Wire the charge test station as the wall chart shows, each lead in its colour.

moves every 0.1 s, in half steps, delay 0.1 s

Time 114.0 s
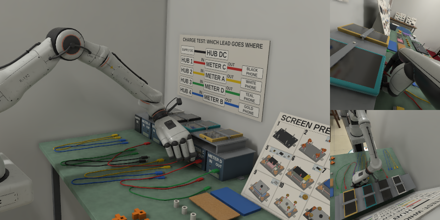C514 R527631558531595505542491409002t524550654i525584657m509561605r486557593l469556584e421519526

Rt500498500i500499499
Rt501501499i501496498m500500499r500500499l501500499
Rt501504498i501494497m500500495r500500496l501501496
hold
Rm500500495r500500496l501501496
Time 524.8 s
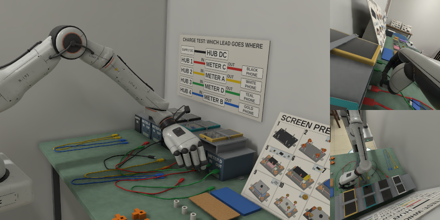C514 R536630534535593496540481410000t526558655i527572657m509564589r486561579l469560572e425517519

R495504481
R495500481
R493494481
R490492486
R489490491
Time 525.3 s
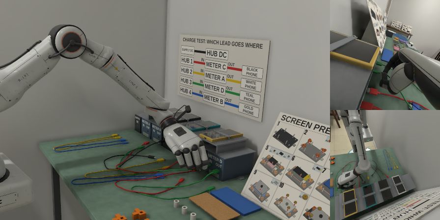C514 R537629532535593496541481411000t527557655i527572657m509564589r486561579l469560572e425516518

R486490494
R484492496
R484498500
R484502500
R484506500
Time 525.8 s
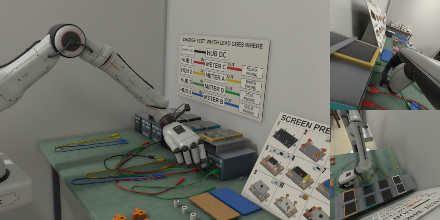C514 R536628534535594495540481410000t527557655i527572657m509564589r486561579l469560572e424516518

R485510498
R486512494
R489514491
R492514486
R493512481
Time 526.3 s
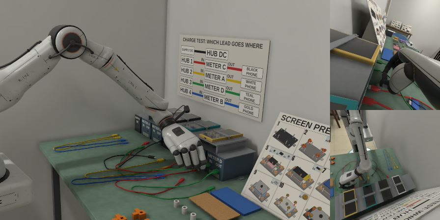C514 R536630534535593496540481410000t527558655i527572657m509564589r486561579l469560572e425517519

R495508481
R495504481
R493498481
R493494481
R492492486
